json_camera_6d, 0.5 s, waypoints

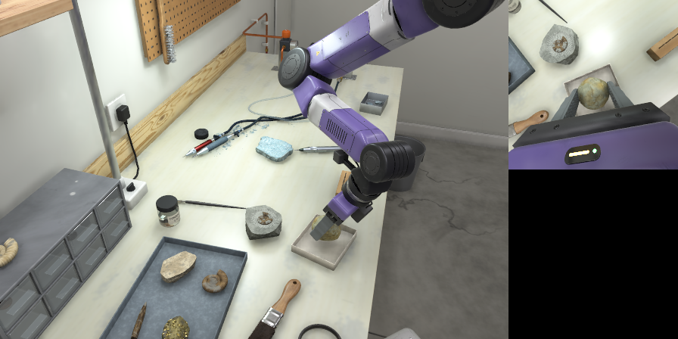R 167 131 960, -29 56 77, 70 -43 58, 63. Camera 722, -1 -81 -58
{"arm": {"position": [0.167, 0.131, 0.960], "rotation": [-0.656, -0.708, 0.264, 0.695, -0.429, 0.576], "gripper": 0.063}}

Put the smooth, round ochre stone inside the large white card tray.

{"arm": {"position": [0.167, 0.138, 0.964], "rotation": [-0.657, -0.706, 0.266, 0.695, -0.429, 0.577], "gripper": 0.053}}
